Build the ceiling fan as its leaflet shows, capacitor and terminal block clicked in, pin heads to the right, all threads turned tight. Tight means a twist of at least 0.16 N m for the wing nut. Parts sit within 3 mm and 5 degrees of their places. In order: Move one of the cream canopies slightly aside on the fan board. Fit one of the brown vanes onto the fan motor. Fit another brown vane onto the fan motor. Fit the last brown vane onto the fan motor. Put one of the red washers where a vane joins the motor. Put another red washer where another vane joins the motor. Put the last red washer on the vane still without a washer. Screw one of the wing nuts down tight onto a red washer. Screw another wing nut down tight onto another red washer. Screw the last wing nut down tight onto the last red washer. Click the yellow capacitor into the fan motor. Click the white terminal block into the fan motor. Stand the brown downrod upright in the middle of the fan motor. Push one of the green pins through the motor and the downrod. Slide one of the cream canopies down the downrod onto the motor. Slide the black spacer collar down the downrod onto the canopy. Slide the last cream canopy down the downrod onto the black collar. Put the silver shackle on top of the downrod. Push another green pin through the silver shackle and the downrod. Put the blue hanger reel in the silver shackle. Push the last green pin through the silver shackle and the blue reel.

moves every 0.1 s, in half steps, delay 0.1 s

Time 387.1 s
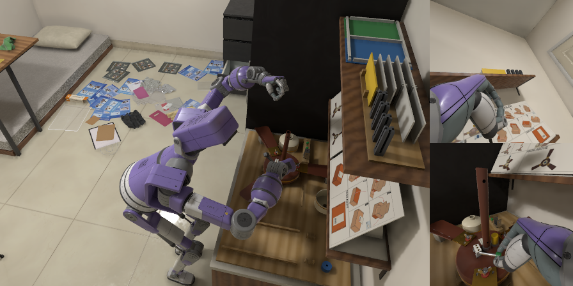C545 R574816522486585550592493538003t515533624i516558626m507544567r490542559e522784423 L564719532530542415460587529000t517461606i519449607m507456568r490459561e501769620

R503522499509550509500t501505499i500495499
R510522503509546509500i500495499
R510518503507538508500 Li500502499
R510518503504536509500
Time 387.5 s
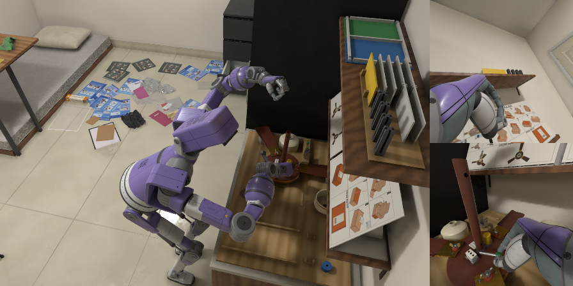C545 R575820522500582557600497505003t516533625i516558626m507544567r490542560e521789423 L564719532530542415460587529000t517461606i519449607m507456568r490459561e501769620

R508518502504538509500e508514527
R507514504504534509500
R504510502503526506500
R502506501501514503500
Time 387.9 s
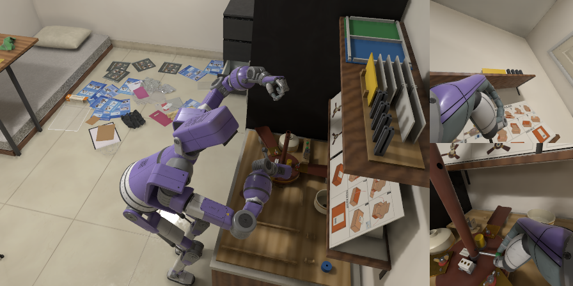C545 R577823523509580559598504480003t516533625i516557626m507544567r490542560e523793428 L564719532530542415460587529000t517461606i519449607m507456568r490459561e501769620

hold
hold
hold
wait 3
R500500504507500499500
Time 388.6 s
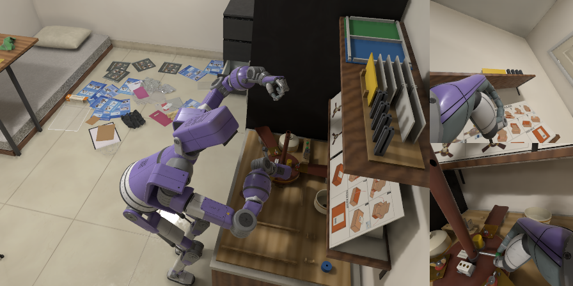C545 R577823523511580558597505476003t516533625i516557626m507544567r490542560e523794430 L564719532530542415460587529000t517461606i519449607m507456568r490459561e501769620

R501500507513500498500
R501500510511500497500
R501500510
R501500507503500499500
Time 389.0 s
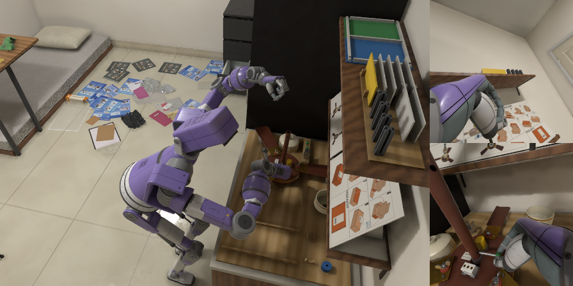C545 R577823525512576564597505476003t516533625i516557626m507544567r490542560e522796429 L564719532530542415460587529000t517461606i519449607m507456568r490459561e501769620

R501500503
hold
hold
R503500504
R503500506500502500500
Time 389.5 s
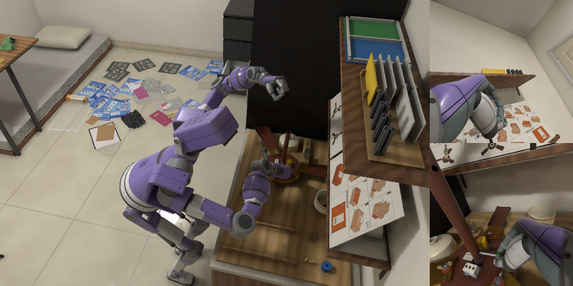C545 R577823525512576564597505476003t516533625i516557626m507544567r490542560e522797430 L564719532530542415460587529000t517461606i519449607m507456568r490459561e501769620

R502500508
R502500508
R504500509
R504500509
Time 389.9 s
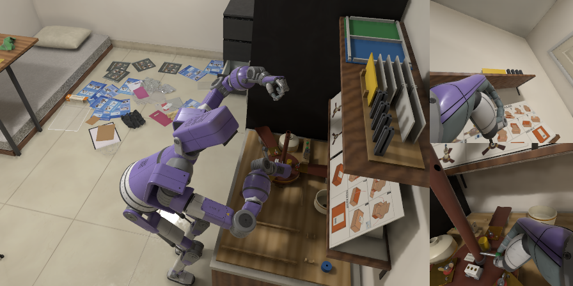C545 R578823527512576564597505476003t516533625i516557626m507544567r490542560e523797431 L564719532530542415460587529000t517461606i519449607m507456568r490459561e501769620

hold
hold
hold
R499500506500504500500
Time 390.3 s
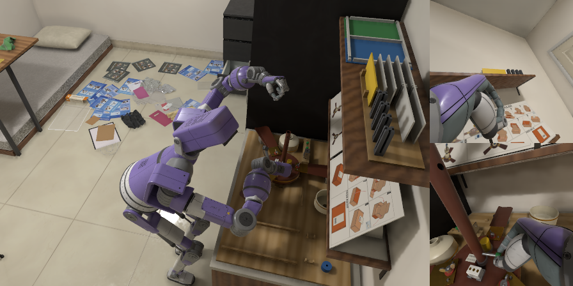C545 R578823528512576564597505475003t516533625i516557626m507544567r490542560e523797433 L564719532530542415460587529000t517461606i519449607m507456568r490459561e501769620

R497500510498508499500
R498500512497506501500
R500500512499506502500e506492515
R501500510
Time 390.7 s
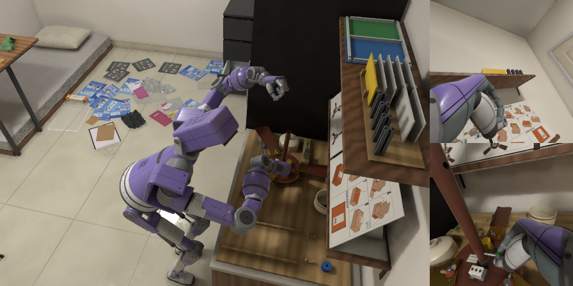C545 R578823530515576563596505472003t516533625i516557626m507544567r490542560e524797435 L564719532530542415460587529000t517461606i519449607m507456568r490459561e501769620

R503500511
R503502511
R501500510
R502500505
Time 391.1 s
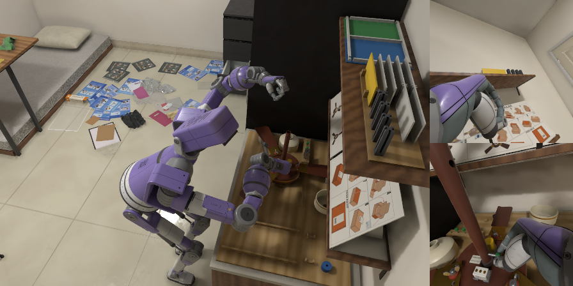C545 R579823532515576563595505470003t516533625i516557626m507544567r490542560e524796438 L564719532530542415460587529000t517461606i519449607m507456568r490459561e501769620

hold
R500500500
hold
hold
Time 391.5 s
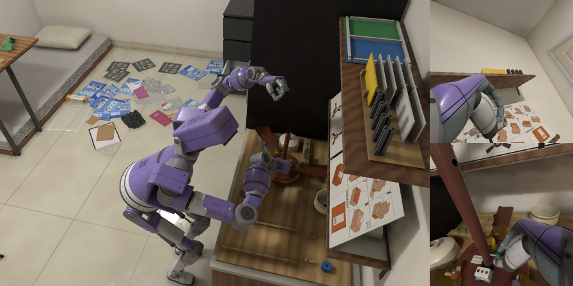C545 R579823533515576563595505470003t516533625i516557626m507544567r490542560e525796439 L564719532530542415460587529000t517461606i519449607m507456568r490459561e501769620

R502500501500496500500
R504500500500490500500
R507500499500486500500
R506500501500486500500
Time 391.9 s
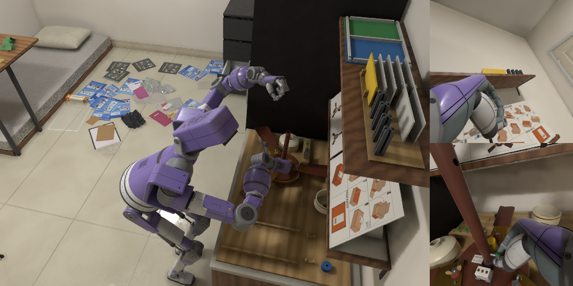C545 R579823533513576563596505474003t516533625i516557626m507544567r490542560e524796438 L564719532530542415460587529000t517461606i519449607m507456568r490459561e501769620

R504500500500488500500
R504500500500490500500
R503498499501494498500
hold
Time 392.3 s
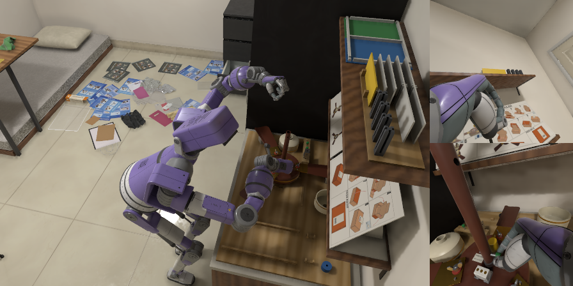C545 R580823533507576564598505483003t516533625i516557626m507544567r490542560e524796437 L564719532530542415460587529000t517461606i519449607m507456568r490459561e501769620

R500500500
hold
hold
hold
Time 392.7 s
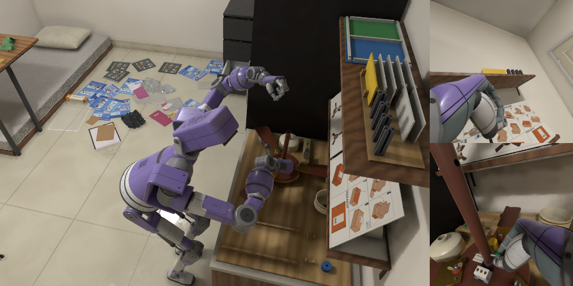C545 R580823533507576564599505484003t516533625i516557626m507544567r490542560e524796436 L564719532530542415460587529000t517461606i519449607m507456568r490459561e501769620

R500500504502504501500
R498500508503508499500
R499502511503508499500
R500502509500506500500
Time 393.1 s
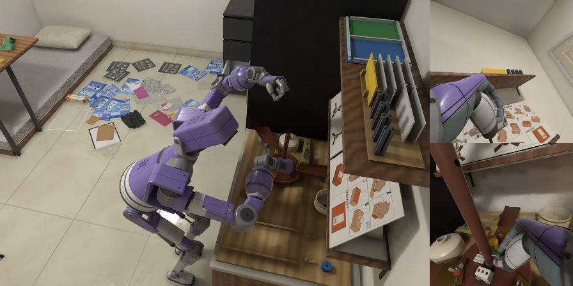C545 R580823534509575565598505481003t516533625i516557626m507544567r490542560e524796437 L564719532530542415460587529000t517461606i519449607m507456568r490459561e501769620

R501500510500504500500
R501500510
hold
hold
